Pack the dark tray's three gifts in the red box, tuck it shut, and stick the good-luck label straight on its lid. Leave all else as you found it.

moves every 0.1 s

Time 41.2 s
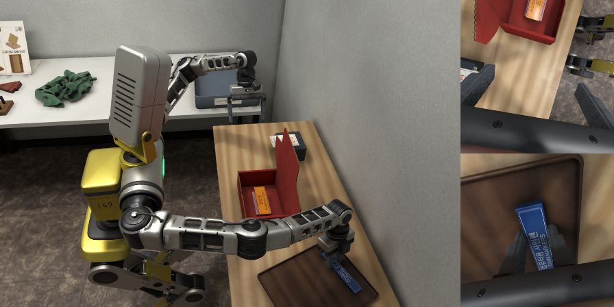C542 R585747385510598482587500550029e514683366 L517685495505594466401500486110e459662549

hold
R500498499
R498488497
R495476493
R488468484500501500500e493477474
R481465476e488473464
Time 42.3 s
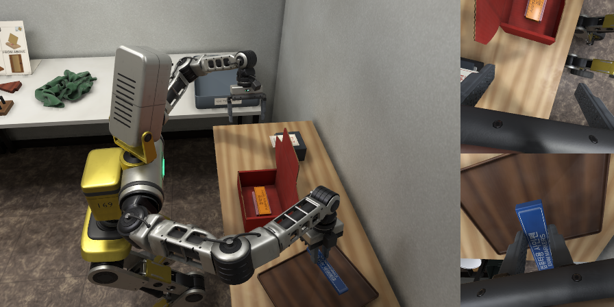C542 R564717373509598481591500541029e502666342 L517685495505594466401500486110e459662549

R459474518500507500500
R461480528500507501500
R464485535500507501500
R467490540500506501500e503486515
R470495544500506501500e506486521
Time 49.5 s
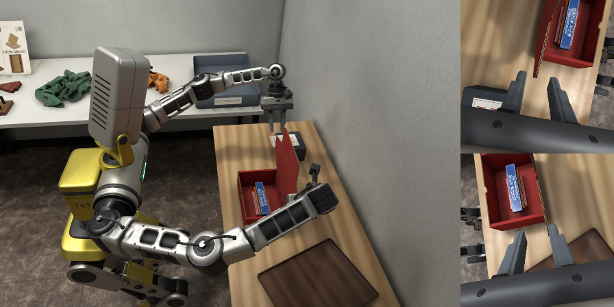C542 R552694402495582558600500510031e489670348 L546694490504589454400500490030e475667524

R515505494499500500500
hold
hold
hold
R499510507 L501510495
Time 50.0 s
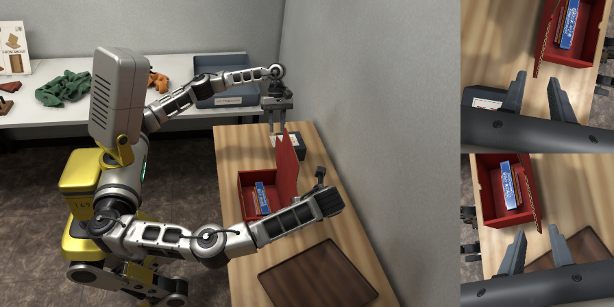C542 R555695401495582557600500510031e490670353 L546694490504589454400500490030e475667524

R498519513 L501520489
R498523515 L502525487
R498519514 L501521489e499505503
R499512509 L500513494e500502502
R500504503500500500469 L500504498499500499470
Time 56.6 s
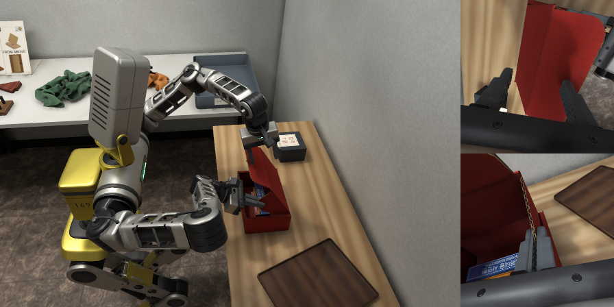C542 R529714420591542503501505400002e487657355 L528686441522598503403522490065e473641497

L490525499
L495525500
L498523500
L500515501
hold
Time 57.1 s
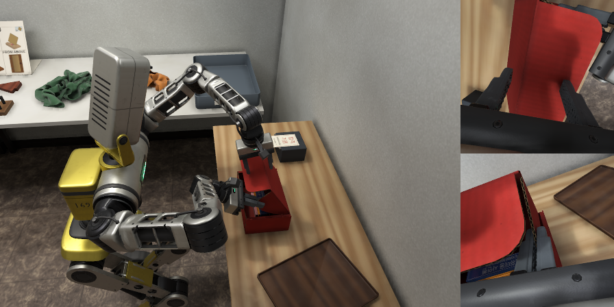C542 R529714420591542503501505400002e487657355 L526696441521598502403521490066e474644500

L500503501
hold
R501499500500500501526
hold
hold
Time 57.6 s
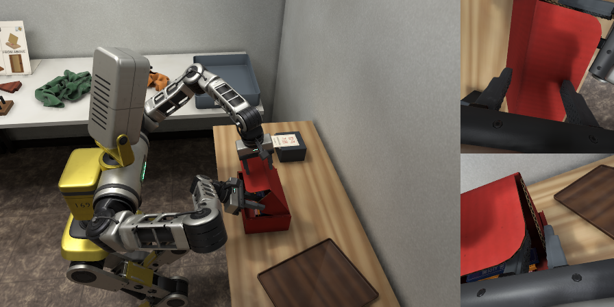C542 R529714420591542503501506400020e487657355 L526696441521598502403521490067e474644500

hold
R499501500500500501500
R491506499499499507500
R482513498498497513500
R478515493498497516500
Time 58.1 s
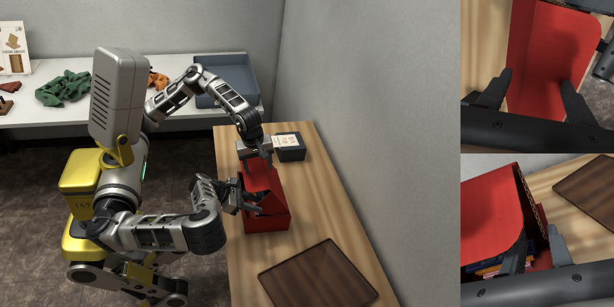C542 R525717420586551504502504400028e486657353 L525697441520598502403520490067e474644500

R480515486499497516500
R491508471500497512500e482500460
R504503459502497508492e472502446
R521500463504496511500
R535499477506494516491 L501502501
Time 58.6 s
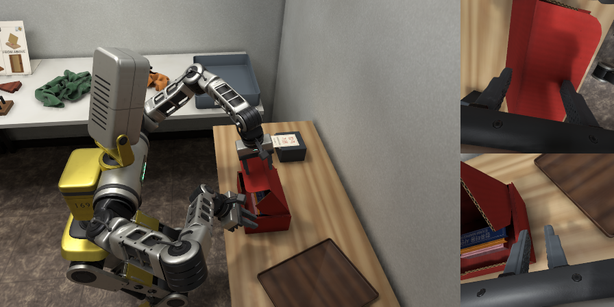C542 R524721405572569510507507401020e475659332 L525697441520598502403520490067e474644500

R545497491508492519500 L498505500
R549496501509492520495 L495509500
R549495506509492520500 L494510500
R546495509509491519495 L495511500
R540498515509492518500 L495510500
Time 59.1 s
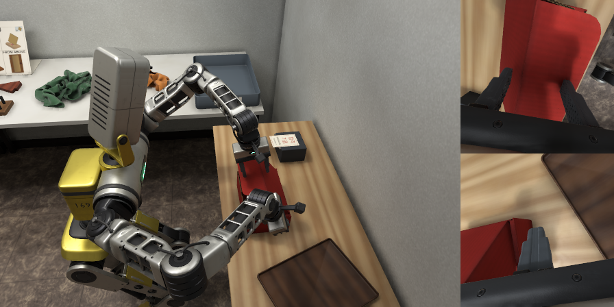C542 R549718404541586531515527405000e478664333 L523700441520598502403520490067e474645501

R533502523508493516500 L496510500
R528504529507493515500 L496509500e499498501
R522506533506494513500 L497509500
R517507536505495511500 L497509500
R510511540504497508500 L497510500
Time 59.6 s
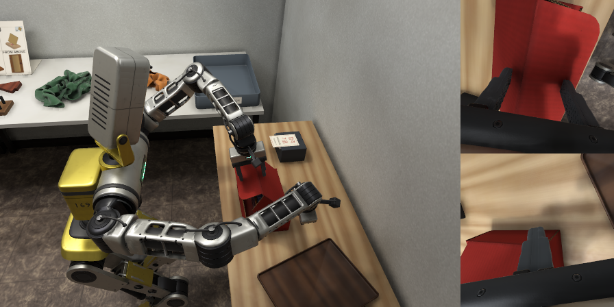C542 R562721419513588546516543411000e493674358 L520704440520598502403520490067e474645502

R501517545503498506500 L497511500
R492521546501499504500 L498509500
R485521543500500504500
R481518529499501506500
R479513513499501509500
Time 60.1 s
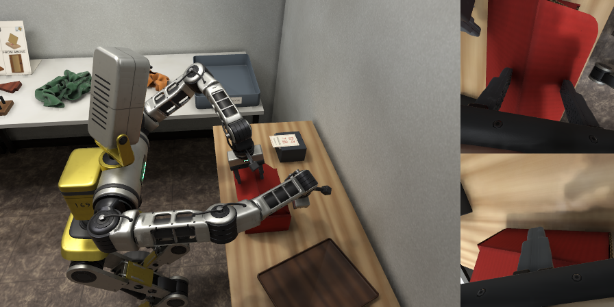C542 R557730441502588548513547413000e495680376 L519707440520598502403520490067e474645502

R483507502499500509500 L502504501
R492503499 L505508501
L507511501
L508512501
L508512502
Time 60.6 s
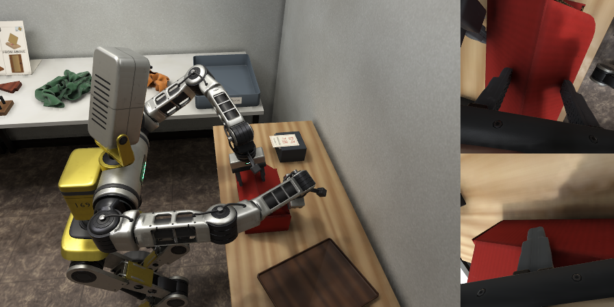C542 R553732442496588547509547412000e495681376 L520710440520598502403520490067e476647502

L510513502
L510513502
L509512502
L506512501
L502513501
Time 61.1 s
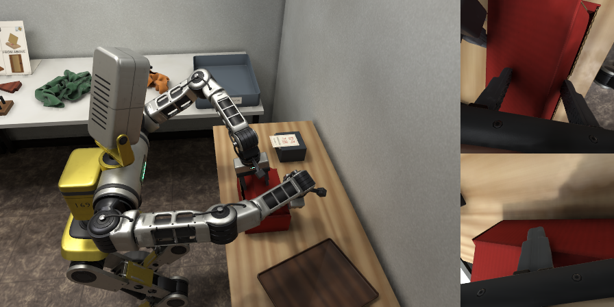C542 R553732442496588547509547412000e495681376 L524716441520598502403520490067e478651501

L498513500
L495514500500500500497
L493513500500499500516
L491510500
L489508499500500501515
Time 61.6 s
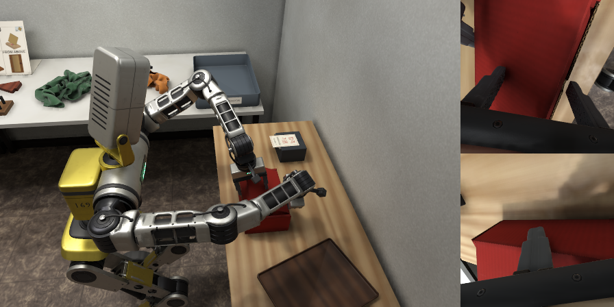C542 R553732442495588547509547412000e495681376 L522721441522598502403522489084e478651502

L488509498
L490511499
L493513499
L496514500
L497515500e502503497
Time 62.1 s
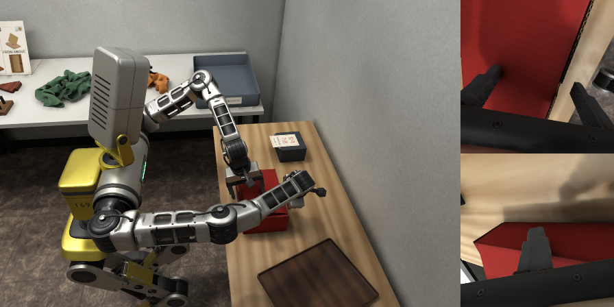C542 R553732441495588547509547412000e495681376 L518726440522598502403522490097e478652503

L498513500
L499510500
L500507500
L500504500
hold
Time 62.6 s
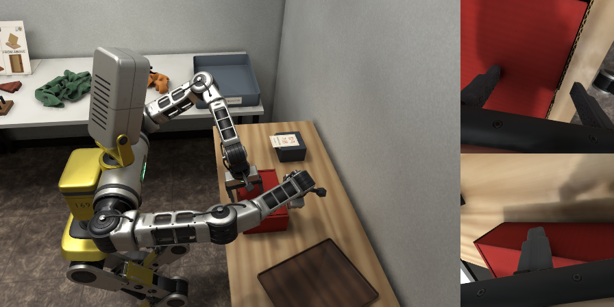C542 R553732442495588547509547412000e495681376 L517730440522598502403522490096e479653502

hold
R503492493500501497500 L500489502
R505482485500501495510 L502478506500500500500
R502473475497501494509 L508474520500500498500
R496470469493501496520e493472472 L513480536501500495500
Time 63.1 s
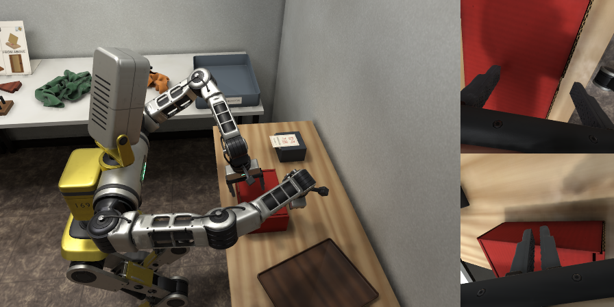C542 R554726436501589546511545412010e495676369 L519723444522597502403523490096e476650506

R489473468488502495500e491466474 L516485546501500491500
R485478470486503495520 L517488547502500488497
R485484474486503495500 L517491548502499486500
R488487478488503495500 L518494549502499485481
R493492488493502497500 L517498550502500485500e476504533
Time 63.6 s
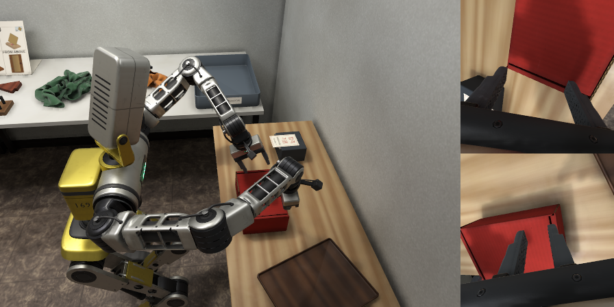C542 R548715422510596526510525404030e489661358 L527718466541591505409541490079e466650525

L516502549502500486480e477509533
L515506548502500486500e480524536
L514510548502499485484e480533537
L514512548502499485500e478537535
L514512548502499485497e475536531
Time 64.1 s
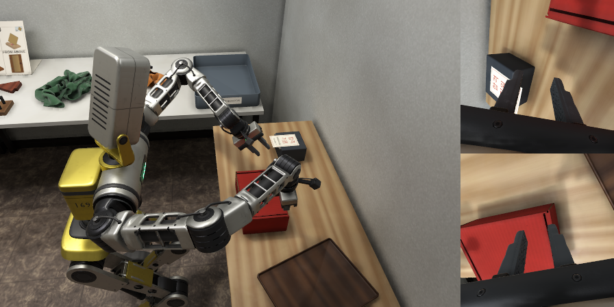C542 R547714420512597522509521403030e489660357 L536721495566575507425566491039e454662544

L513512549502500485500
L512510546502500486500
L509508538502500489500e479525515
L507506528502499492500e484520511
L504503515501499495500e492510505
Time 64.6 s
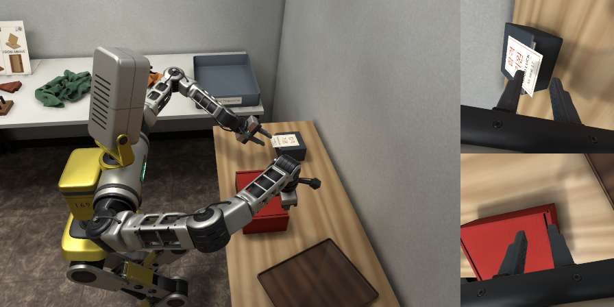C542 R547714420512597522509521403030e489660357 L542726516580559510442581493036e443676554

hold
L500499500
L500500500
L501501500
L509504502
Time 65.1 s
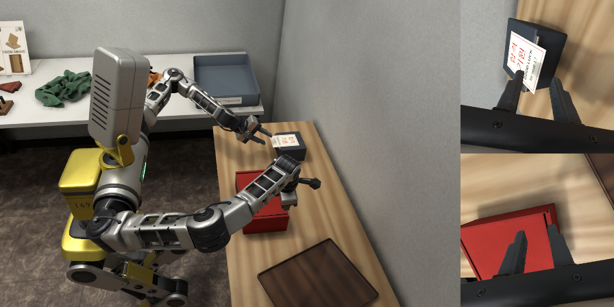C542 R547714420512597522509521403030e489660357 L543726517581557510443582493036e442677554

L516508504
L519508504
L517505503
L510502502
hold
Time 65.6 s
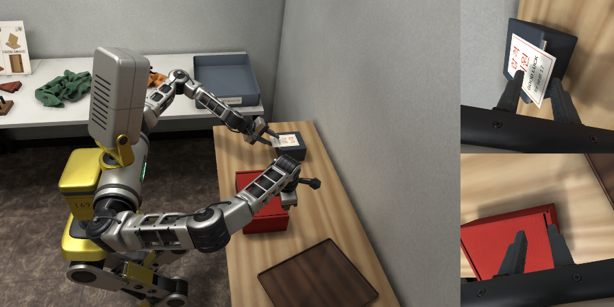C542 R547714420512597522509521403030e489660357 L551729519581557510443582493036e448677551

hold
L500500500500500500464
hold
hold
hold
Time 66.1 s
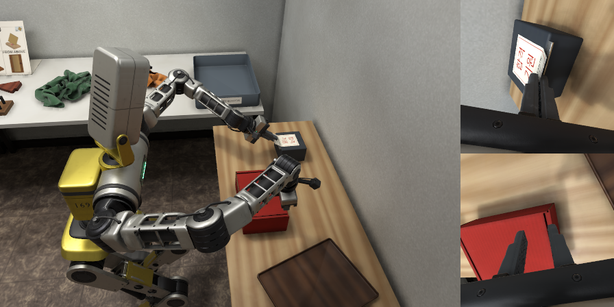C542 R547714420512597522509521403030e489660357 L552727519582556510445583493000e448677551

L497507500
L495497500
L492483499
L489466498
L489457497e487484503
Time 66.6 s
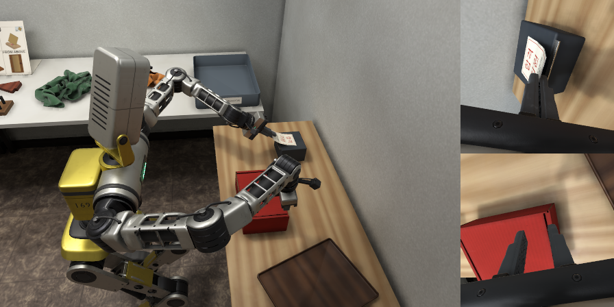C542 R547714420512597522509521403030e489660357 L549720519582557510444582493000e445675552

L488457492e490483501
L487460483
L487474469
L488487457
L489496451
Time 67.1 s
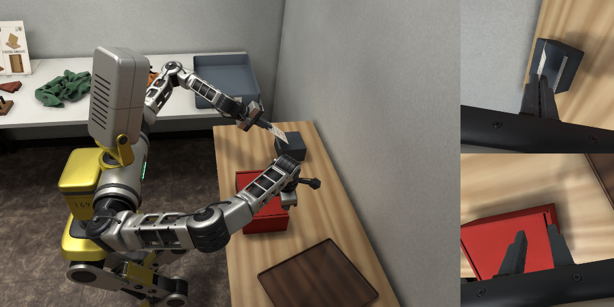C542 R547714420512597522509521403030e489660357 L542704506581557510443582493000e445667551

L489500450e525484482
L490502450500501500500e527483478
L490501450e528485475
L489501450e529486472
L489501450e530488468
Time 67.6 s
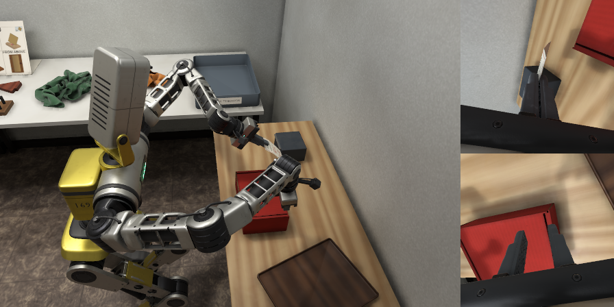C542 R547714420512597522509521403030e489660357 L536704480581557509443582494000e459660538

L489501450e529488464
L490501450e527488461
L490501450500501500500e525489459
L490501451
L490501455
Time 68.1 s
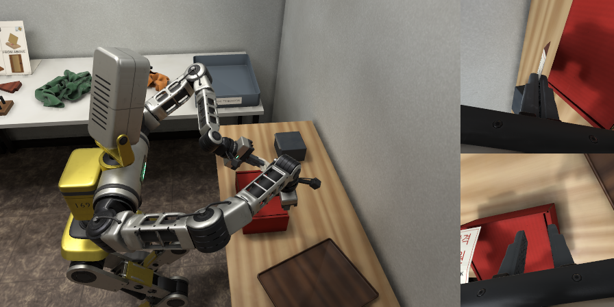C542 R547714420512597522509521403030e489660357 L530704453581557509443582494000e473654517

L491501462
L495501478
L499500492
hold
hold
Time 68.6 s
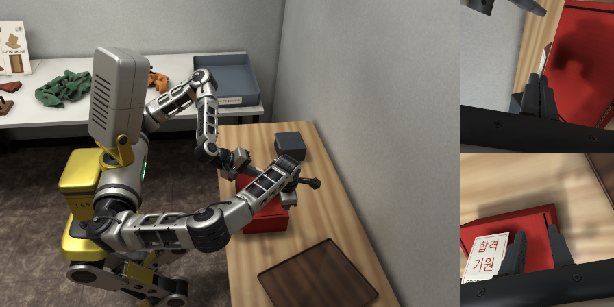C542 R547714420512597522509521403030e489660357 L527705443581557509443582494000e477653507

L500510502
R500500501499500500500 L499519503
R497502511496499502500 L494523502
R494504522493499504500 L488521499
R493505529491499505500 L487521499
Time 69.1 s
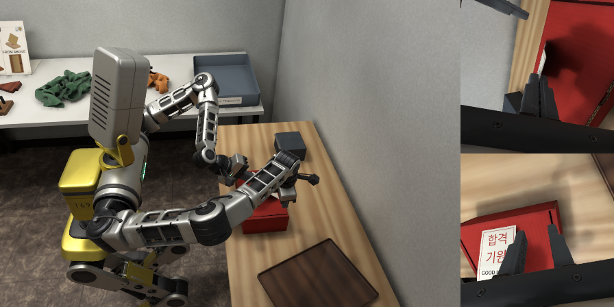C542 R546714423510598519510518402030e490660364 L526712443581557509443582494000e479657507

R493506529491499504500 L488522499
R493506530491499504500 L491521499e505507493
R493507529491499504500 L493519499
R493512526493500503500 L496511500
R494517522496500502500
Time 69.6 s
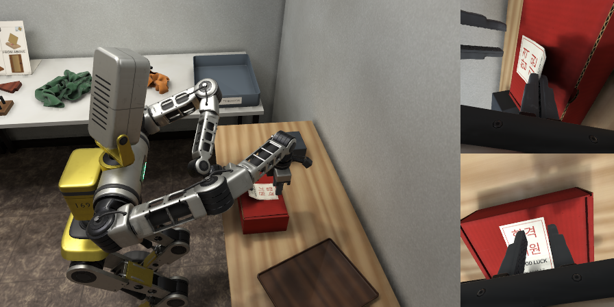C542 R542719440501600502510502401030e491664387 L520723443582557509443582494000e482661504

R496519517
R497519512
R498517506500500500500 L500500499
R499513502 L500500499500500500516
L499499500
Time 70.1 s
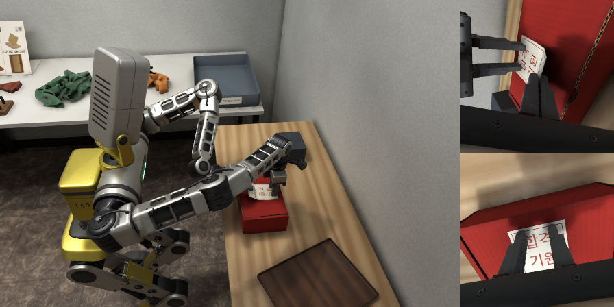C542 R540727445500600500510500401030e491669393 L521723443582557509443582494013e482661504

R501504500
R501503500 L500499500
L499499499
L492497499
L483496498500500500497
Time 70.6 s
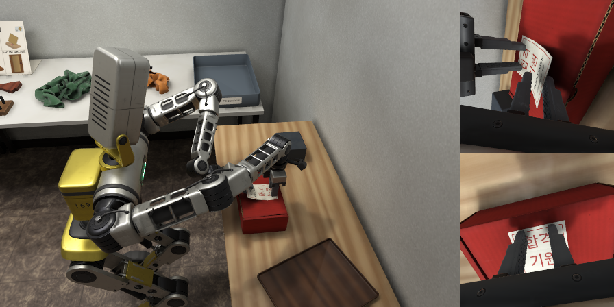C542 R540728445500600500510500401030e491669393 L519722443582557509443582494016e482661503

L477499497500500502500
L474505497500500505496
L475513497499500508500
L479520498499500509492
L488524499499500506500
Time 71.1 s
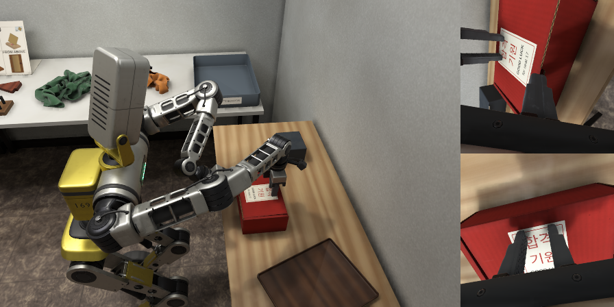C542 R540728445500600500510500401030e491669393 L506726442576565508435576494000e483662501

L498524500
L507518501500500501500
R500503500 L511511501
R494503499 L508505501
R488504498
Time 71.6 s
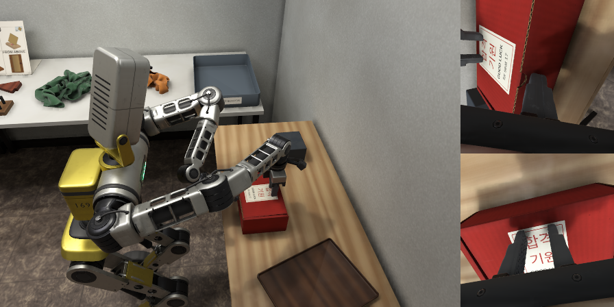C542 R540728445501600500510500401030e491668392 L508734442574567508434574493000e485667501

R483504498
R482504498
R481504498
R481504498
R482504498
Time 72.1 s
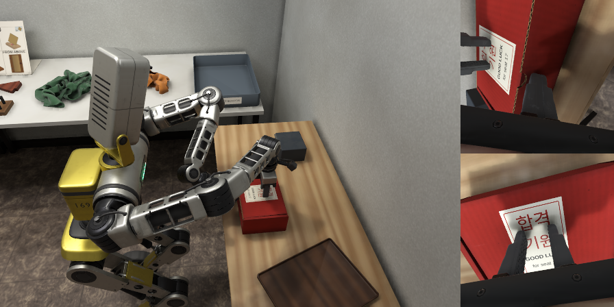C542 R533728444502600501510500401030e491664385 L508734442574567508433574493000e485667501

R482504498
R481504498e499492493
R481504498
R482504497
R482504497
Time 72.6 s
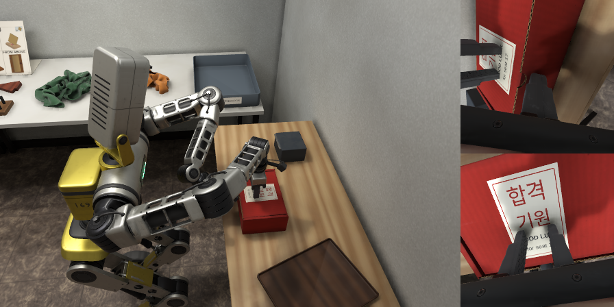C542 R523728444502600501510500401029e490660380 L508734442574567508434574493000e485667501

R482504498
R483504498
R487504499
hold
hold
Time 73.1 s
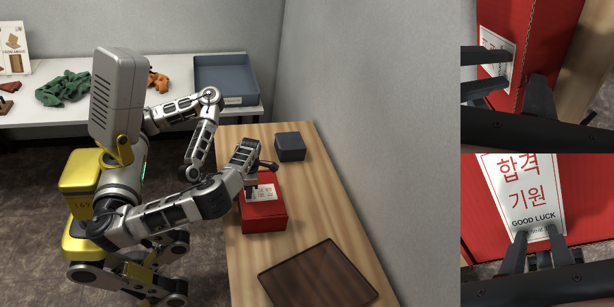C542 R518728443502600500510500401030e490658378 L508734442574567508434575493000e485667501

hold
R498491499
R500478496500500502508 L500500501500500501500
R507467485503500501500 L491494503499500507500
R510467472505500501509 L482486507498500513500
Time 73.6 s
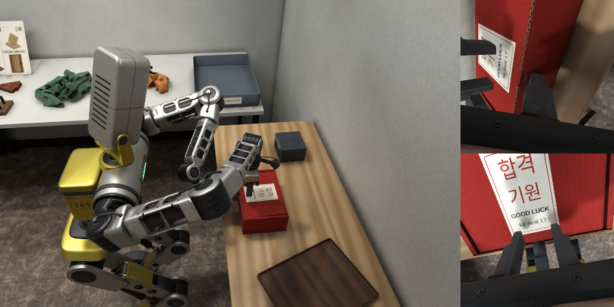C542 R518721440500600502510502401038e489655374 L507733442571570508431572493000e484666502

R512470463506500500500 L485476518498500516500
R514474460506500501508 L492469529498500516520
R515475459506500501500 L497465536498500515500e467483551
R514476459506500501506 L497464538499500514530
R512479463506500501500 L497463539499500512500
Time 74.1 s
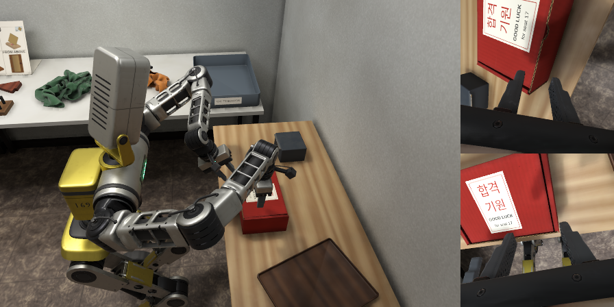C542 R525706419499599513510513401060e484653353 L502717457550587505414550491045e470658526

R510483471505500501500 L497465539499500510515
R506490484 L497470533499499508500
L498476525500499507500
L499487514500500504500
R500501500 L500496505
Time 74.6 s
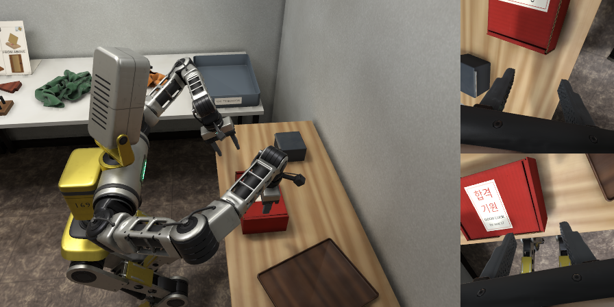C542 R527701411498598518510518402060e482654347 L501703472537593504408538490060e458658539

hold
hold
hold
hold
hold
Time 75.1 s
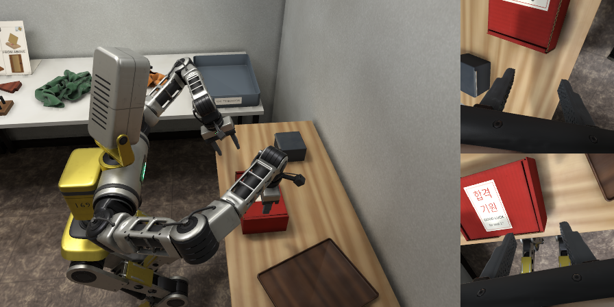C542 R527701411498598518510518402060e482654347 L501703472537593504408538490060e458658539

hold
hold
hold
hold
hold
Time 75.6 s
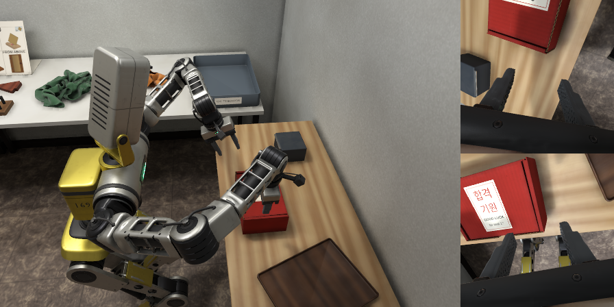C542 R527701411498598517510518402060e482654347 L501703472537593504408538490060e458658539

done
